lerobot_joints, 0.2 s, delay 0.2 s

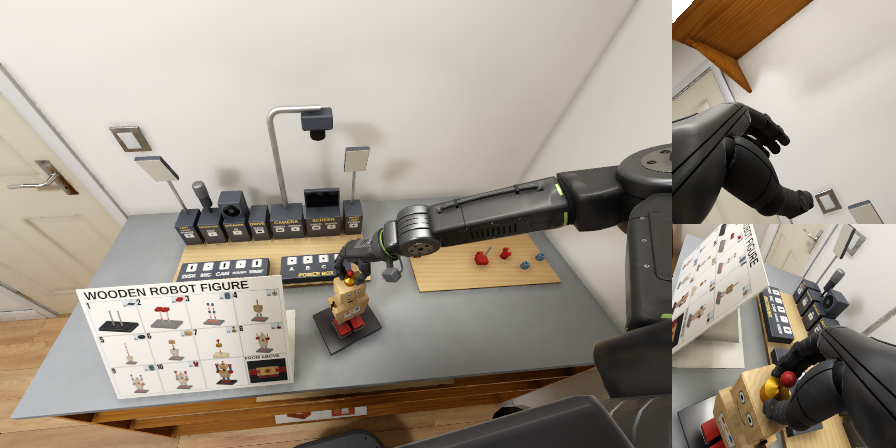R joints 96 54 -125 121 64 -25 36, 423 -114 1083, -14 13 -98, 69 73 0, 19, tips 13 23 104, 20 55 105, 5 54 105, -8 34 53, -17 33 48. L joints 143 110 -117 137 48 -39 54, 461 362 1430, 78 -19 -59, -62 -13 -77, 50, tips 13 -8 104, 17 -71 106, 3 -70 105, -11 -71 102, -23 -72 92. Torso joints 931. Base. Head -12 48. Camera 130 -16 1600, 65 -14 -74, -21 -98 0
{"right_j1.pos": 96.0, "right_j2.pos": 54.0, "right_j3.pos": -125.2, "right_j4.pos": 120.9, "right_j5.pos": 64.0, "right_j6.pos": -24.6, "right_j7.pos": 35.7, "right_grip.pos": 23, "right_thumb_x.pos": 12.6, "right_thumb_y.pos": 22.9, "right_thumb_z.pos": 104.0, "right_index_x.pos": 19.7, "right_index_y.pos": 54.7, "right_index_z.pos": 104.8, "right_middle_x.pos": 5.5, "right_middle_y.pos": 54.0, "right_middle_z.pos": 104.9, "right_ring_x.pos": -8.2, "right_ring_y.pos": 33.5, "right_ring_z.pos": 52.9, "right_little_x.pos": -17.3, "right_little_y.pos": 32.5, "right_little_z.pos": 47.7, "left_j1.pos": 142.6, "left_j2.pos": 110.3, "left_j3.pos": -116.7, "left_j4.pos": 137.0, "left_j5.pos": 47.7, "left_j6.pos": -39.4, "left_j7.pos": 54.1, "left_grip.pos": 61, "left_thumb_x.pos": 12.5, "left_thumb_y.pos": -8.1, "left_thumb_z.pos": 104.3, "left_index_x.pos": 17.4, "left_index_y.pos": -70.7, "left_index_z.pos": 105.6, "left_middle_x.pos": 3.2, "left_middle_y.pos": -69.8, "left_middle_z.pos": 104.8, "left_ring_x.pos": -10.6, "left_ring_y.pos": -70.7, "left_ring_z.pos": 102.2, "left_little_x.pos": -23.1, "left_little_y.pos": -72.0, "left_little_z.pos": 91.7, "t1.pos": 931.3, "forward.pos": 0.0, "left.pos": 0.0, "turn_left.pos": 0.0, "pan.pos": -12.4, "tilt.pos": 48.0}

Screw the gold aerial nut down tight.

{"right_j1.pos": 88.4, "right_j2.pos": 56.6, "right_j3.pos": -117.1, "right_j4.pos": 124.7, "right_j5.pos": 47.5, "right_j6.pos": -33.5, "right_j7.pos": 56.1, "right_grip.pos": 5, "right_thumb_x.pos": 13.7, "right_thumb_y.pos": 35.4, "right_thumb_z.pos": 100.4, "right_index_x.pos": 19.3, "right_index_y.pos": 49.0, "right_index_z.pos": 103.4, "right_middle_x.pos": 5.2, "right_middle_y.pos": 46.7, "right_middle_z.pos": 102.3, "right_ring_x.pos": -8.2, "right_ring_y.pos": 33.5, "right_ring_z.pos": 50.1, "right_little_x.pos": -17.3, "right_little_y.pos": 32.5, "right_little_z.pos": 44.7, "left_j1.pos": 142.6, "left_j2.pos": 110.3, "left_j3.pos": -116.7, "left_j4.pos": 137.1, "left_j5.pos": 47.8, "left_j6.pos": -39.4, "left_j7.pos": 54.1, "left_grip.pos": 62, "left_thumb_x.pos": 12.5, "left_thumb_y.pos": -8.2, "left_thumb_z.pos": 104.2, "left_index_x.pos": 17.9, "left_index_y.pos": -70.8, "left_index_z.pos": 105.6, "left_middle_x.pos": 3.2, "left_middle_y.pos": -70.3, "left_middle_z.pos": 105.3, "left_ring_x.pos": -10.6, "left_ring_y.pos": -71.0, "left_ring_z.pos": 102.2, "left_little_x.pos": -23.2, "left_little_y.pos": -72.0, "left_little_z.pos": 91.8, "t1.pos": 931.3, "forward.pos": 0.0, "left.pos": 0.0, "turn_left.pos": 0.0, "pan.pos": -12.4, "tilt.pos": 48.0}
